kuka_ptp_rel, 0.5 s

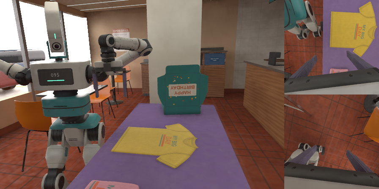R joints -15 123 30 110 -56 90 -147, 374 -346 300, 0 0 -100, 0 -100 0, 128. L joints 3 117 21 121 -54 95 -143, 310 347 307, 0 0 -100, 0 100 0, 128. Torso joints 297. Base. Camera 1251 541 529, -97 -4 -23, -3 100 -4

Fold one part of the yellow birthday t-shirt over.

R: PTP_REL {A1 -0.69, A2 0.43, A3 0.11, A4 -0.51, A5 0.10, A6 -0.27, A7 -0.25}
L: PTP_REL {A1 -0.81, A2 0.36, A3 0.14, A4 -0.44, A5 -0.03, A6 -0.37, A7 -0.32}
SET_base({forward 16.2, left 0.0, turn_left 0.96})
